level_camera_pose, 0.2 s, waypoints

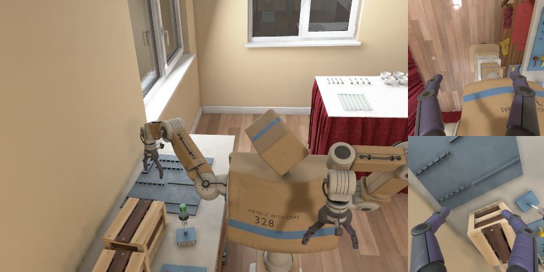R -325 1040 1435, -3 100 -6, 74 -2 -67, 100, tips 0 -59 146, 0 58 146. L 336 832 738, 0 100 0, -99 0 17, 126, tips 0 75 146, 0 -74 147. Base. Camera 1271, -3 50 86, 100 6 0
R419760609497600494574498433100t500500500i500500500 L584708434500600500401500517126t500500500i500500500 B500500500

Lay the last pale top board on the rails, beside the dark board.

done
